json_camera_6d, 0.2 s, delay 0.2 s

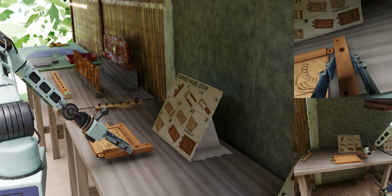R -85 195 1696, 76 51 40, 33 23 -92, 44. Base. Camera 686, -5 -96 -26
{"arm": {"position": [-0.085, 0.195, 1.696], "rotation": [0.561, -0.828, -0.007, 0.329, 0.230, -0.916], "gripper": 0.044}, "base": [0.000, 0.000, 0.000]}

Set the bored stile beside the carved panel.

{"arm": {"position": [-0.100, 0.218, 1.693], "rotation": [0.562, -0.827, -0.012, 0.318, 0.229, -0.920], "gripper": 0.033}, "base": [0.000, 0.000, 0.000]}
